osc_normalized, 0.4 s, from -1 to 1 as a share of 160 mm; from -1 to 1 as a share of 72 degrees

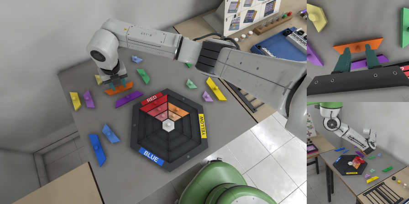R 828 25 38, 0 0 -100, -38 -92 0, 38. Base. Head -45 66. Camera 484 153 608, 29 -29 -91, -71 -71 0

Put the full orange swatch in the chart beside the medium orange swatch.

[-0.004, 0.005, -0.068, 0.000, 0.000, 0.000, 1.00, 0.000, 0.000, 0.000, 0.000, 0.000]
